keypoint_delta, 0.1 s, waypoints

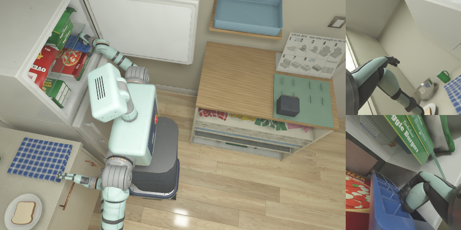R -587 1027 1017, -66 69 31, -48 -70 53, 0, tips 18 37 68, 14 41 105, 5 37 62. L -530 1135 203, -88 47 8, 47 88 -4, 81, tips 13 26 94, 17 -104 94, 4 -104 95. Base. Camera 2250, -1 90 44, 100 1 0

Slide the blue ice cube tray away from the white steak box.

R518498495504504500504504500t499500500i500497499m500500500 L500500501499500500500500501t500500500 B500500500
